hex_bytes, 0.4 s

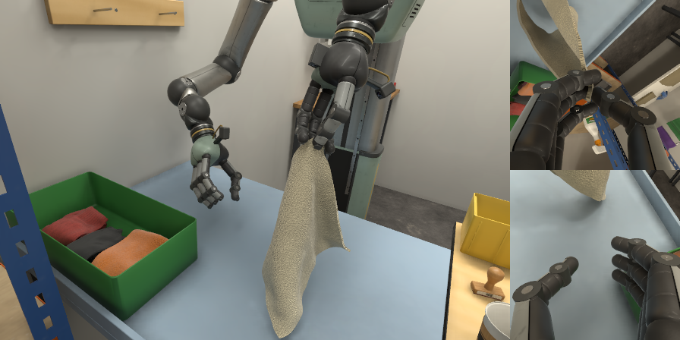R -52 367 609, 38 65 -66, -75 -21 -63, 40, tips 0 -30 145, 23 28 147, 0 28 146, -23 28 147. L 104 161 440, -29 85 -44, 20 -39 -90, 0, tips 0 3 141, 23 -2 143, 0 -13 147, -23 -2 144. Base. Camera 506, 2 44 90, 100 -5 0

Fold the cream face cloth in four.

8487828267798028E4AE980080080080080080080080080080080080080D831809814801484FFA80080080080080080080080E800800800800800800800
